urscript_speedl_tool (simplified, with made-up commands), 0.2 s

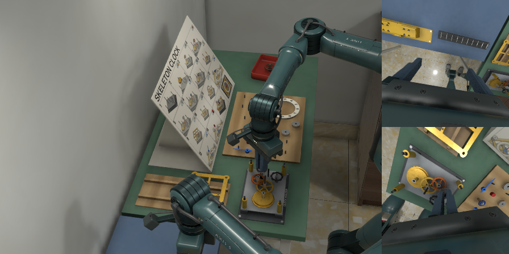R 124 1063 981, 0 100 0, -54 0 84, 8. L -51 967 634, 0 100 0, 22 0 97, 110. Base. Camera 1139, -4 68 73, 100 7 0

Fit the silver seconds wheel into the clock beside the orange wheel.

right: speedl(in_tool([0.000, 0.000, 0.021, 0.00, 0.00, 0.00]), a=5)
right: rq_move(255)
left: speedl(in_tool([0.000, 0.000, 0.000, 0.00, 0.00, 0.00]), a=5)
left: rq_move(0)
set_base([0.000, 0.000, 0.00])
